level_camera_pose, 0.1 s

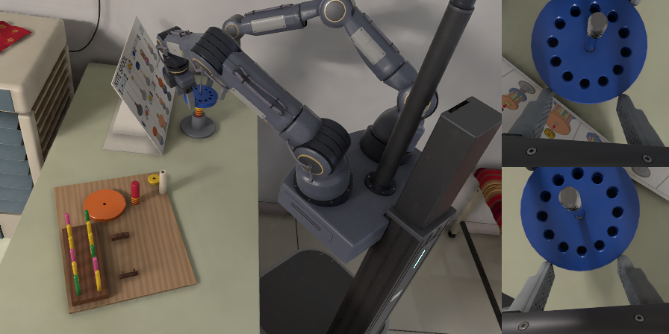R 17 959 1359, -18 98 -12, -56 0 83, 66. L -76 957 1294, 20 97 15, 57 0 -82, 67. Base. Camera 1100, 10 69 72, 99 -14 0
R504740590482598488444500583066 L481739574520597515557500418067 B500500500

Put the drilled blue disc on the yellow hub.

R503744589481597487444500583066 L482744574521596516557501418066
